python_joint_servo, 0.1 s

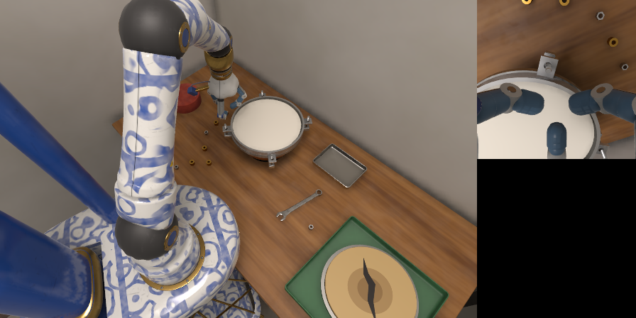R joints -48 30 9 104 -4 45 -1, 320 386 955, -1 4 -100, 51 86 3, 25, tips 0 -21 133, 18 10 133, -17 10 132. Torso joints 567. Base. Camera 191 -252 1642, 13 54 -83, 94 -33 -7
arm.servo_j([-0.844, 0.521, 0.150, 1.810, -0.067, 0.788, -0.020])
arm.gripper.move(0.025)
arm.move_thumb(0.000, -0.021, 0.133)
arm.move_index(0.018, 0.010, 0.133)
arm.move_middle(-0.017, 0.010, 0.132)
torso.move(0.567)
base.move(0.000, 0.000, 0.000)

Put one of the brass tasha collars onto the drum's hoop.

arm.servo_j([-1.043, 0.535, 0.037, 1.871, -0.017, 0.721, 0.501])
arm.move_thumb(0.000, -0.020, 0.133)
arm.move_index(0.017, 0.010, 0.133)
